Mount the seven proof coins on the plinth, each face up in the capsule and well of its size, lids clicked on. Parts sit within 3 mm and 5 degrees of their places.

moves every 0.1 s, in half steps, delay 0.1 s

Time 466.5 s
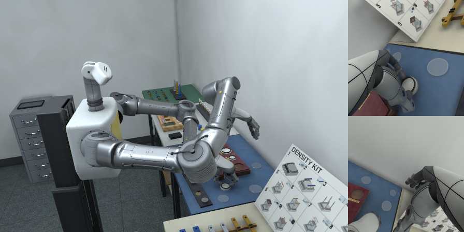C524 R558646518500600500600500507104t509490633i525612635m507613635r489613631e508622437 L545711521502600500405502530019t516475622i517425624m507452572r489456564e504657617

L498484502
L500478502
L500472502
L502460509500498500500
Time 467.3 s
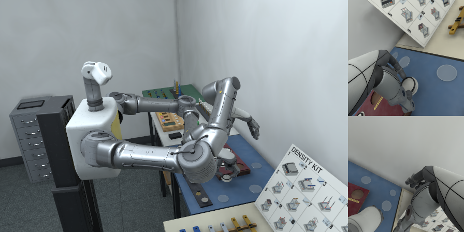C524 R558646518500600500600500507104t509490633i525612635m507613635r489613631e508622437 L547700525502600500404502529019t516475622i517425624m507452572r489456564e504650621

L558490599498492502500
L558502597498492502500
L554506588498492500500t500495499i501505498r500499499
L538506565500494498500t500494499i501506498m500500498r500499498
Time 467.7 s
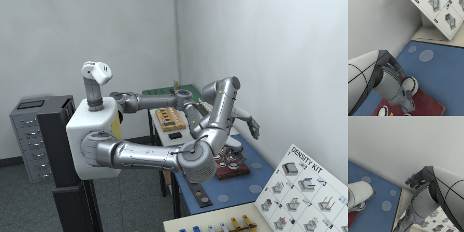C524 R558646518500600500600500507104t509490633i525612635m507613635r489613631e508622437 L559697544501600498403502523019t516475622i517425624m507452572r489456564e500647634

L524504543500494498500t500493499i501507498m500499497
L512502523t500492499i501508498r500499498
L507500514t500495499i501505499r500499498
Lt500496499i500504499r500500499
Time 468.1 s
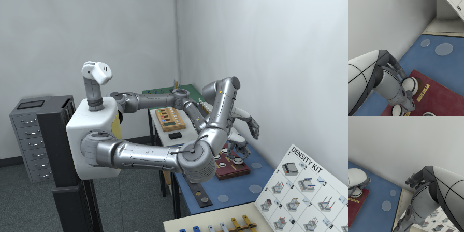C524 R558646518500600500600500507104t509490633i525612635m507613635r489613631e508622437 L565698554502600498402502520020t516475623i517426624m507452569r489454562e497647640

Lt500496499m500501502r500501501
Lt500496499r500501502
Lt500496499m500501502
hold
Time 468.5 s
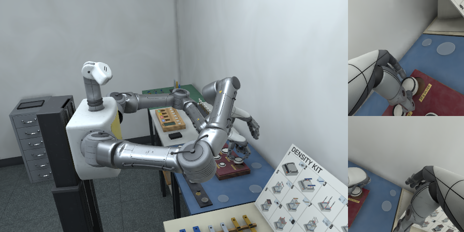C524 R558646518500600500600500507104t509490633i525612635m507613635r489613631e508622437 L566698555502600498402502520019t516475623i517426624m507452571r489455563e497647640

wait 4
L498498498
hold
L498498500
hold
L496500499
L498508491500500502500e507500487
